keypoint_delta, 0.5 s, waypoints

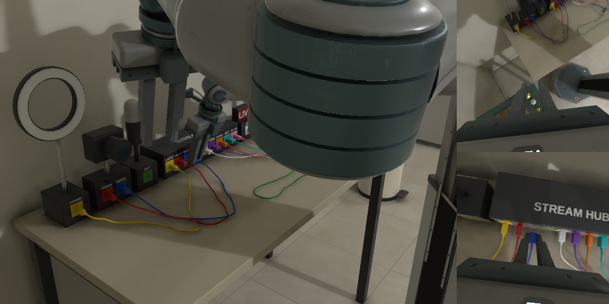R -106 615 1326, -27 93 23, 64 0 77, 18. L -106 263 655, -15 94 31, 89 0 45, 28. Base. Camera 1425, 0 41 91, 100 0 0

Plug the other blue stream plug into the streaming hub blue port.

R490500507512500515489500487 L500500500
